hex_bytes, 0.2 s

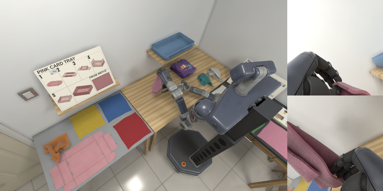R 183 1049 812, -82 14 -55, -56 0 83, 36, tips 15 22 125, 21 72 126, 4 72 125, -12 72 122, -28 75 109. L 161 823 811, -33 52 79, 32 85 -42, 2, tips 14 -43 122, 21 -59 125, 4 -60 125, -13 -54 122, -28 -57 109. Base. Camera 1225, 2 81 58, 100 -2 0

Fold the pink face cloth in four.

8087F9866800800800A0C800800800800800800800800800800800800800800800800800800800800800FFF800800800800800800800800800800800800800800800800800800
